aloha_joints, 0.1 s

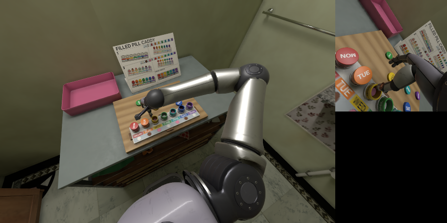R joints 117 52 58 127 59 59 -101, 466 -87 113, 0 0 -100, 99 12 0, 62, tips 13 2 104, 20 76 105, 6 76 105, -8 34 55. Torso joints 768. Base. Head -26 55. Camera 115 -33 590, 51 -25 -82, -44 -90 0
[2.039, 0.905, 1.016, 2.219, 1.032, 1.037, -1.767, 0.76, 0.013, 0.002, 0.104, 0.020, 0.076, 0.105, 0.006, 0.076, 0.105, -0.008, 0.034, 0.055, 0.768, 0.000, 0.000, 0.000, -0.456, 0.960]

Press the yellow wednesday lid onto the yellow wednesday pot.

[2.005, 0.939, 0.991, 2.052, 1.051, 0.975, -1.859, 0.75, 0.012, 0.002, 0.104, 0.020, 0.077, 0.105, 0.006, 0.076, 0.105, -0.008, 0.034, 0.054, 0.768, 0.000, 0.000, 0.000, -0.455, 0.959]
